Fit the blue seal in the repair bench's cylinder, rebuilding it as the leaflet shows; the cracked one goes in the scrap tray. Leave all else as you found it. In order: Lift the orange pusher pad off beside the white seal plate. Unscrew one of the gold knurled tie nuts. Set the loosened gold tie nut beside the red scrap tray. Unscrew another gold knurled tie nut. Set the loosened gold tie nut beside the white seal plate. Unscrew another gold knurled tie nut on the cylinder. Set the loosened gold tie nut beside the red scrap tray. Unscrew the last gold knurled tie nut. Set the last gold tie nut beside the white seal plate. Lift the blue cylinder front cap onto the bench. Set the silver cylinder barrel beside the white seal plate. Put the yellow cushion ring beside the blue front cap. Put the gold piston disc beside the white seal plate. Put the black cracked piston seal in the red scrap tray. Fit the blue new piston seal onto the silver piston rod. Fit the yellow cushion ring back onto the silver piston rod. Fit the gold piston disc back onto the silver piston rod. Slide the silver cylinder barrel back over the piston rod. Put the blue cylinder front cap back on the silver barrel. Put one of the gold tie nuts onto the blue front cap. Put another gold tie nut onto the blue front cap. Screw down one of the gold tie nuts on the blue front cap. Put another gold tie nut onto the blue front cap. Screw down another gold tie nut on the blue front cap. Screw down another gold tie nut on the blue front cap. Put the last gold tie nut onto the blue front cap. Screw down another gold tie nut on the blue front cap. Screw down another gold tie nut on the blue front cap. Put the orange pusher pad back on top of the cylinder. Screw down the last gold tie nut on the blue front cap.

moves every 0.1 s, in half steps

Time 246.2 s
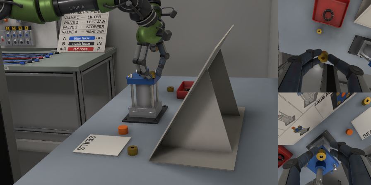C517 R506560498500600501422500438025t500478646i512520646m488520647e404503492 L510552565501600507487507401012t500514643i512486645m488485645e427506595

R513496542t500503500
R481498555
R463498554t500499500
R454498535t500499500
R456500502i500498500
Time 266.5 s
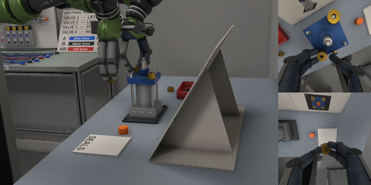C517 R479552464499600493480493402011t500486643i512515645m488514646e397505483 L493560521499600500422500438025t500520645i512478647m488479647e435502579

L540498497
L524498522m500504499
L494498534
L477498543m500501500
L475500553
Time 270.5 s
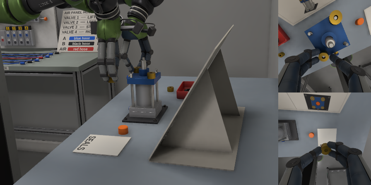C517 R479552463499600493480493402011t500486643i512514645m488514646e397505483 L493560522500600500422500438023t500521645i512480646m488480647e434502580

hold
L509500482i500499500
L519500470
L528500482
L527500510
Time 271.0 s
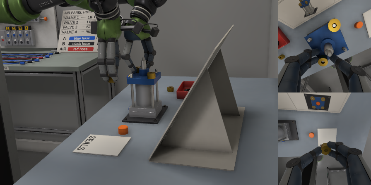C517 R479552463499600493480493402011t500486643i512514645m488514646e397505483 L496560519500600500422500438024t500521645i512480646m488479647e438500578

L507500530
L483498537
L474498548
L475500558
Rt500523489i500480491m500474486 L467500540
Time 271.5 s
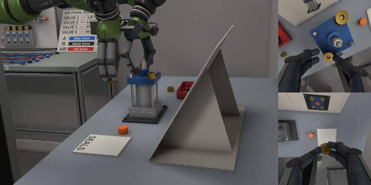C517 R479552463499600493480493402011t500486643i512514645m488514646e397505483 L495560524500600499422499438030t500527646i512480646m488480647e434502582

L458500506t500492499
L472500470t500493499
L497500448t500498500
L525498447t500501500
L539498454i500503500
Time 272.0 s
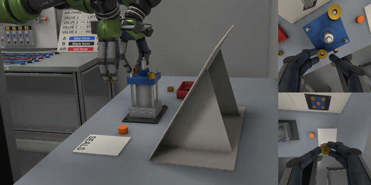C517 R479552464499600493480493402011t500486644i512514645m488514645e397505483 L492560522500600500422500438025t500520645i512476647m488480647e434502580

L541498484
Ri500481492m500476487 L534498510
L508498531
L483498537
L474498548
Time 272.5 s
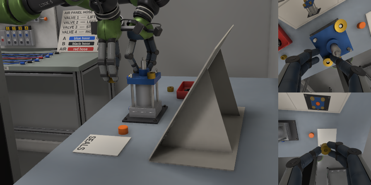C517 R479552463499600493480493402011t500486644i512514645m488513645e397505483 L497560522500600499422499438026t500523646i512480647m488480647e437501579

L475500558
L468500539t500495499
L458500506t500492498
Rt500522489i500482492m500476488 L472500470t500494499
L496500450t500499500
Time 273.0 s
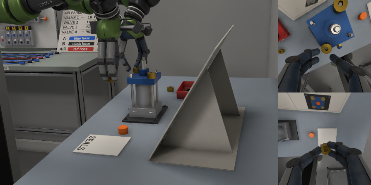C517 R479551464499600493480493402011t500485644i512514645m488513645e397505483 L490560526500600499422500438023t500520645i512480647m488480647e431504583

L525498447
L539498454
L541498484t500501500
L536498511m500503499
L509498530
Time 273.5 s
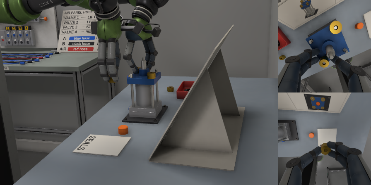C517 R479552463499600493480493402011t500485644i512514645m488513645e397505483 L497560519499600500422500438024t500521645i512480647m488479647e438500578

L483498537
L475498546
L475500558
L468500539t500495499
L457500508t500491498
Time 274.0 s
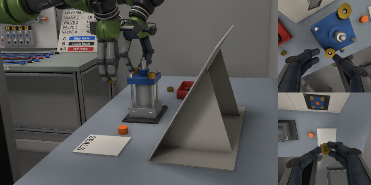C517 R478552463499600493480493402011t500485644i512514645m488513645e397505483 L494560527500600499422500438028t500525646i512480647m488480646e433503583

L471500472
L496500450t500499500
L526500445
L540498452
L541498484t500501500
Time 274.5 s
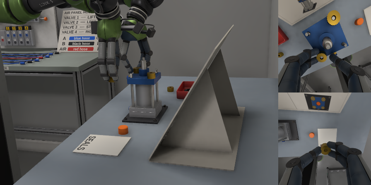C517 R479552464499600493480493402011t500485644i512514645m488513645e397505483 L494560520499600500422500438025t500520645i512479647m488477647e436501579

L537498509
L509500530
L483498537
L474498548
L475500558
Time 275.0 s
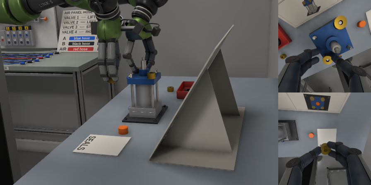C517 R479552463499600493480493402011t500485644i512514645m488513645e397505483 L496560523500600499422499438029t500526646i512480647m488480646e436502580

L467500540t500495499
L458498506t500492498
L472500470t500494499
L495500452t500499500
L516500465
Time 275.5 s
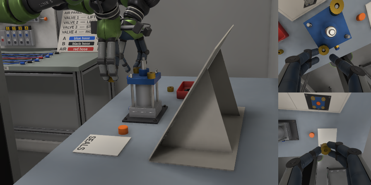C517 R479551464499600493480493402011t500485644i512514645m488513645e397505483 L491560524500600500422500438024t500520645i512477648m488480646e432503582

L520498484i500503499
hold
hold
L500498504
hold
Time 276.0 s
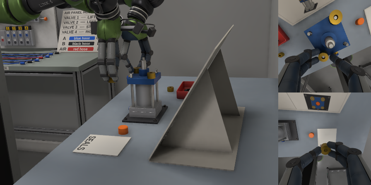C517 R479552463499600493480493402011t500485644i512514645m488513645e397505483 L493560522500600500422500438024t500521645i512480647m488480646e434502580

hold
hold
L497500501502500497500
L497502501505500492500
L496502502508500491500
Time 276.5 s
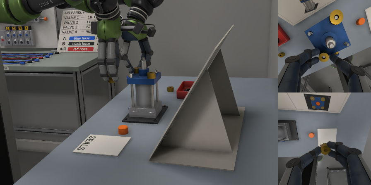C517 R479552463499600493480493402011t500485644i512514645m488513645e397505483 L493561522501600501422502438024t500521645i512480647m488480646e434502580

L497502501508494491500
L497502501506458494500
L500502500502416497500
L500502500500384500500
L502502501500380500500
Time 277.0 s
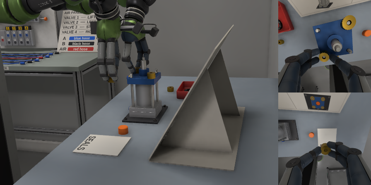C517 R479552463499600493480493402011t500485644i512514645m488513645e397505483 L494561522503600506450507414023t500520645i512480647m488480646e429504583

L500502500498412499500t500502501
L500502500498452499500
hold
Lt500497500i500504500m500504500
Lt500496500i500505500m500505500
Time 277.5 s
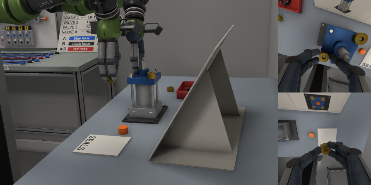C517 R479552463499600493480493402011t500485644i512514645m488513645e397505483 L494561522501600507487507401022t500520645i512481647m488481646e425506585

Lt500496500i500505500
Lt500494498i500505498m500505498
Lt500481491i500515494m500515494
Lt500471483i500523489m500524489
hold
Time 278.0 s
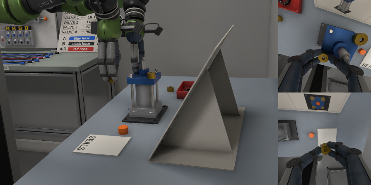C517 R479552463499600493480493402011t500485644i512514645m488513645e397505483 L494561522501600507487507401013t500515644i512486646m488485646e425506585

Lt500471483i500523489m500524488
Lt500471483i500524488m500525487
L498498503t500470483m500526488
L498498503500506500500t500470482i500525488m500526488
L497498505500542500500t500469482
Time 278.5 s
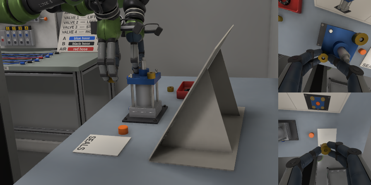C517 R479552463499600493480493402011t500485644i512514645m488513645e397505483 L494561522501600507487507401012t500515643i512486645m488485645e425506585

L495498504500584500500
L495498504500614500500t500470482
L495498504500620500500t500477488i500519492m500518492
L498498503497590501500t500492497i500507497m500505498
Lt500501500i500502499m500497500
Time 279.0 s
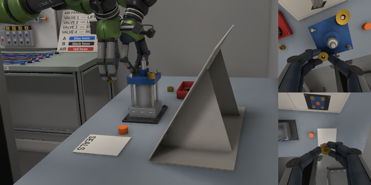C517 R479552463499600493480493402011t500485644i512514645m488513645e397505483 L493561522505600506432508428011t500514643i512483646m488490645e431503581

Lt500503500i500501499m500493501
Lt500503500i500501499m500492501
hold
hold
hold
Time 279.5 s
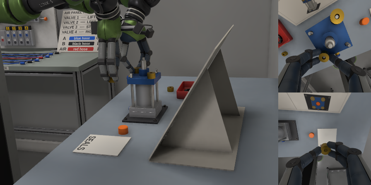C517 R479552463499600493480493402011t500485644i512514645m488513645e397505483 L493561522505600504422507438019t500518644i512483646m488483645e433503580

R498498506 L497494501
R509494523500490500500 L498474503
R521490545498480499500 L500450504500498500500
R534484569498468499500 L508438517500488500500
R542480586498462499500 L516446534500478500500i500498500m500498500
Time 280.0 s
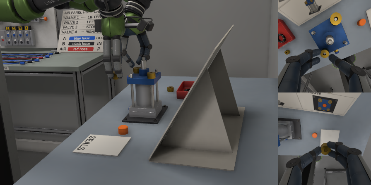C517 R482550469500600492489492401011t500485644i512514645m488513645e399505484 L494555523505600504423507436019t500518644i512483646m488482645e433503580

R548478600497456501500 L532486561502468501500t500502502i500497501m500498501
R550476603497454501500 L546530584502462501500t500503502m500498501
R552478605497454501500 L555560600500460500500m500498501
R550476603498454499500 L559572604500458500500i500499500
R551476602498454496500 L559574604501458498500t500501500i500499500
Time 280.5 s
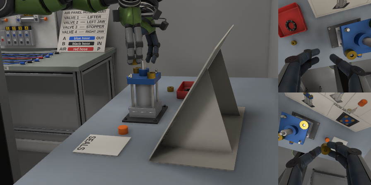C517 R493546490502600490522490403011t500485644i512514645m488513645e410501489 L503560539503600505442506418024t500521645i512480647m488480646e433504587

R548476602499456494500 L557574603501458498500
R549478601500458493500 L555572602501458498500
R546480599500460493500 L555572602501458498500
R538490581498464496500 L557572601501458498500
R528504561497468501500 L554568597501460498500
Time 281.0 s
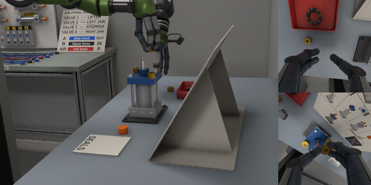C517 R503542509509599491548488413011t500485644i512514645m488513645e422495496 L515574559501600506467506406026t500522645i512479647m488479646e437503592

R521514545498472503500 L547558582501466498500
R518520535500474504500 L536544566501472498500
R513536525498476503500 L520526539
R506548516498478503500
R500540507 L500502504
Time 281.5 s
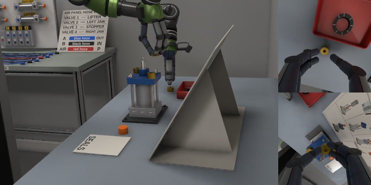C517 R508547518508599490565488425011t500485644i512514645m488513645e429490500 L523585574500600507488507401026t500522645i512479647m488479647e443501595

hold
hold
R497500498
hold
hold
hold
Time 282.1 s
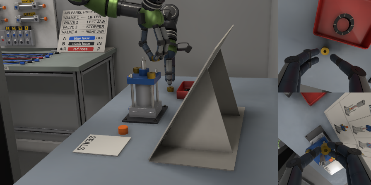C517 R508552519508599490568488428011t500485644i512514645m488513645e430490501 L524585574500600507488507401026t500522645i512479647m488479647e443501595

hold
R497498498 L498496496
R495498497 L496496495
hold
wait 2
R499514497504500500500 L500512500
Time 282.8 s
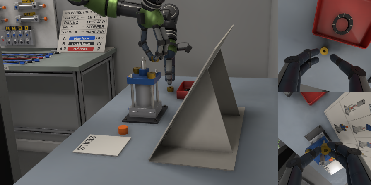C517 R508551519508599490568488428011t500485644i512514645m488513645e429490500 L523585574500600507488507401026t500522645i512479647m488479647e443501595

R498528496509498501500 L500528500
R499534494511498502500 L500534500
R499528497 L498530499
R498520499 L498524499
R496518500 L498522499t500496500i500504500m500504500
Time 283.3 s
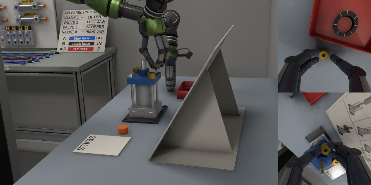C517 R508557518507600495569492428011t500485644i512514645m488513645e431489499 L524590574500600507488507401026t500522645i512479647m488479647e446499595

R496516500 L497516501t500495500i500505500m500505500
R496516500500508500500t500523489m500477489 Li500505500m500505500
R500510500500544500500 Lt500497499i500503499m500503499
R500504500500584500500 Lt500486494i500511496m500511496
R500502500500614500500 Lt500474487i500520491m500520491
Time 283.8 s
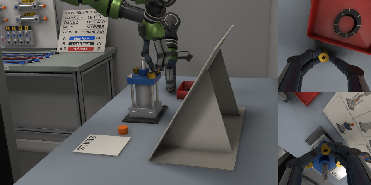C517 R508560518505600494553492415011t500485644i512514645m488513645e429490499 L524593574501600507488507401015t500516644i512485646m488485646e448498595

R500500500501620498500 Lt500470482i500525488m500524488
R498500499503588499500
R498500499503550499500 Lt500472484i500525488m500524488
L498490499t500472484i500526487m500526487
L498482499i500527487
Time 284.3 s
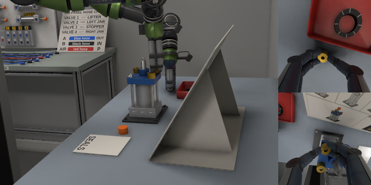C517 R509560519501600493499493400011t500485644i512514645m488514645e422495498 L524593574500600507488507401011t500513643i512485646m488485645e448498595

L498466499
L497458498
L496464500
hold
hold
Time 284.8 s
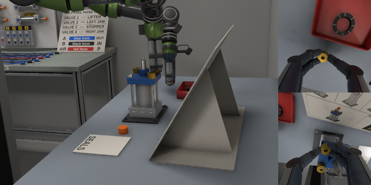C517 R509560519501600493499493400011t500485644i512514645m488514645e421495498 L524587574501600507488507401011t500513643i512485646m488485645e444500595

hold
hold
Rt500512495i500491496m500488495 L487470491498494499500
Rt500499500i500499500m500499500 L475442484498486499500
Rt500499500i500501500m500501500 L460408477500480500500
R497502498500494500500t500498500i500502500m500502500 L452386471500476500500
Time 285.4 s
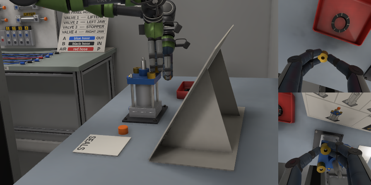C517 R509560519501600493499493400014t500483644i512515646m488515646e421495498 L521579572500600506494506400011t500513643i512485646m488485645e437503595

R495502497500462500500i500502500 L447374468500474500500
R495502497498426499500 L445376467500472500500
R495498497500398500500 L452392471500476500500
R496496500500394500500 L462414478502480501500
R497494498505422503500 L475446487t500473485
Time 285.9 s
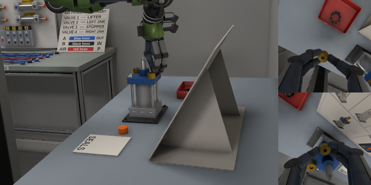C517 R508561518505600494547492412018t500481644i512517646m488516646e428491498 L511555566500600507512507401011t500513643i512485646m488485645e424507596

R498492499507458507500
R498490499508486510500
R497490498508498510500 L498496499
R479494489
R468496479
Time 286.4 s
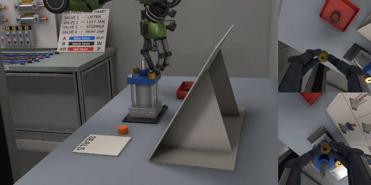C517 R508559518501600499562499422018t500482644i512518646m488516646e433487498 L510552565499600507515507401011t500513643i512485646m488486645e423507595

R479498470
R502498471i500497499
R523498491i500496499
R532498513t500499500i500499500m500502500
R545500522t500498501i500501501
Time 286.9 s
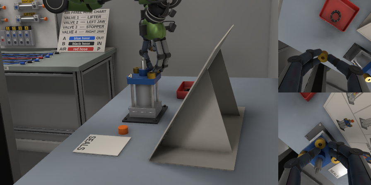C517 R507559514499600500562500422019t500481644i512517646m488517646e434487496 L509552565499600507514507401011t500513643i512485646m488486645e423507595

R557496522
R539496532m500501500
R505498541t500509498i500501500
R467500526500500500500t500508498
R443498499t500502500m500501501
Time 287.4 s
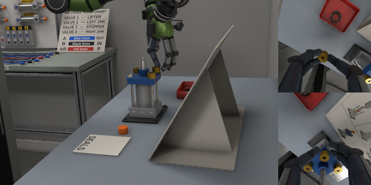C517 R513560521500600500562500422020t500481645i512519646m488518646e439481500 L510552565499600507514507401011t500513643i512485646m488486645e423507595

R438496470t500499501i500501500 Lt500474486i500527486
R446498458
R478500457m500496499
R507502464t500499500i500496499
R529500488
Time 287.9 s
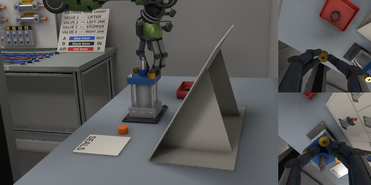C517 R505559514500600500562500422023t500480646i512521647m488520647e431489496 L509552565499600507515507401011t500513643i512485646m488486645e423507595

R535498513
R544498521
R553496522
R535496530
R503496540t500509498
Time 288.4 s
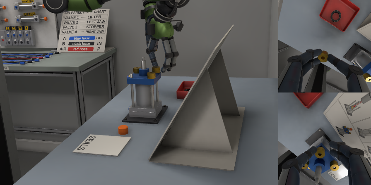C517 R514559518500600500562500422028t500474647i512520646m488520647e442478498 L509552565499600507515507401011t500513643i512485646m488486645e423507595

R466500528t500508498
R442498501t500502499
R438498470t500499500
R447498456
R479500455
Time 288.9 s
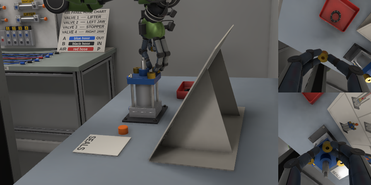C517 R506559518501600500562500422025t500480645i512523647m488521647e431489498 L509552565499600507514507401011t500513643i512485646m488486645e423507595

R507500464
R529498488
R535498513i500499500
R543500523
R553498522t500501500
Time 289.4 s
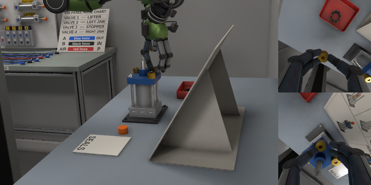C517 R509560516499600500562501422028t500474646i512520647m488520647e436484497 L509552565499600507514507401011t500513643i512485646m488486645e423507595

R535496530t500505499m500501500 Lt500474487
R503496540t500508499
R466498528t500507499
R442498501t500502500
R438498470t500499500 Lt500474487i500525487m500524488
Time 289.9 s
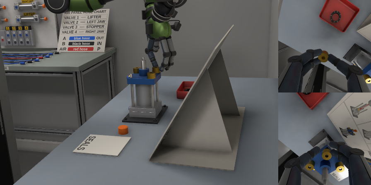C517 R510559521500600500562500422023t500481646i512520647m488523647e436484499 L510552565499600507514507401011t500514644i512486645m488486645e423507595

R447498456m500497499 Lt500475487i500524487m500523488
R479500455m500495499 Lt500476488i500524488
R508502462m500498500
R529500488
R535498513
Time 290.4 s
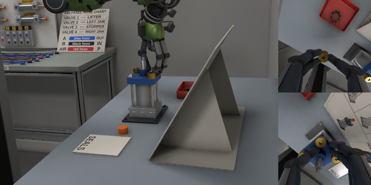C517 R507560514500600500562500422024t500479646i512520647m488520647e433487496 L509552565499600507515507401011t500514644i512486645m488487645e423507595

R543498523
R553496522
R535496530t500505499
R503496540t500509498
R464500527t500508498
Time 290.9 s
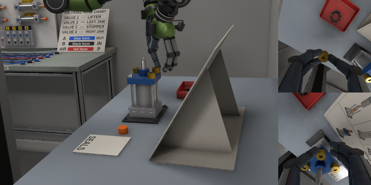C517 R514560520500600500562500422025t500478646i512520647m488520647e442479499 L510552565499600507514507401011t500514644i512486645m488487645e423507595

R446498503t500502500
R457498482t500499500
R479498477
Rm500495498
Rt500499500
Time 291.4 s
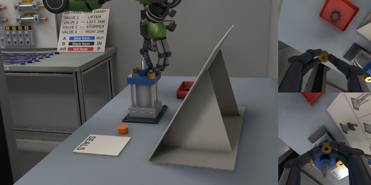C517 R508559518500600500562500422023t500479645i512520647m488521647e434486498 L509552565499600507515507401011t500514644i512486645m488487645e423507595

Rm500499500
R499498497
hold
hold
R496498500
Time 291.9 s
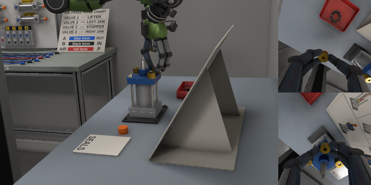C517 R508560518500600500562500422024t500479645i512520647m488520647e434486498 L510552565499600507514507401011t500514644i512486645m488487645e423507595

hold
L496498500
R499498502
hold
hold
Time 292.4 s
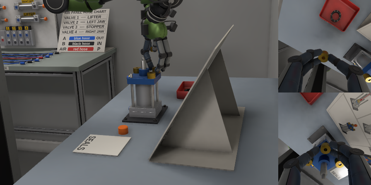C517 R508560518500600500562500422024t500479645i512520647m488520647e434486498 L509552565499600507514507401011t500514644i512486645m488487645e423507595

R496498500
hold
hold
R479498489
R466498478
R477500469
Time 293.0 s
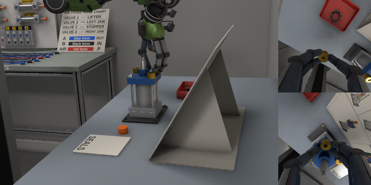C517 R505560516500600500562500422024t500479645i512522647m488520647e432488497 L509552565499600507514507401011t500514644i512486645m488487645e423507595

R503500469
R524498489
R534498514
R543498523 L500500500
R553496522
